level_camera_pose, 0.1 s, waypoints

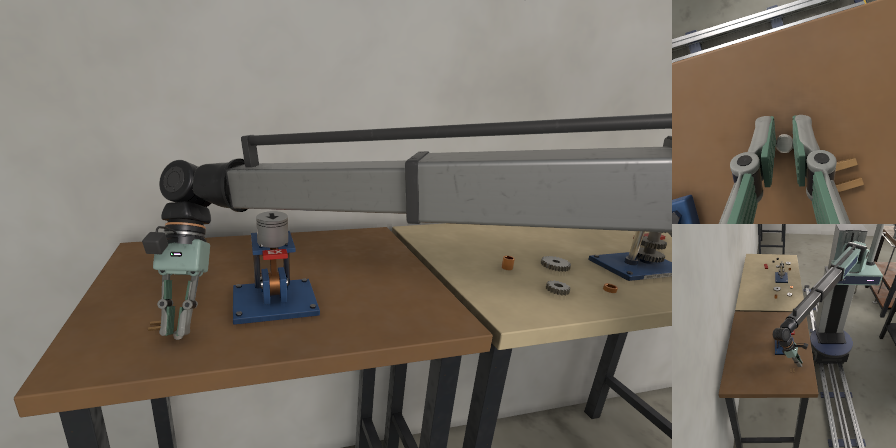R -242 373 532, -1 87 -50, -100 0 3, 13. Camera 399, 1 35 94, 100 -3 0
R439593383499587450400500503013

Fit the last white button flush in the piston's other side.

R448581382493591459401488490009
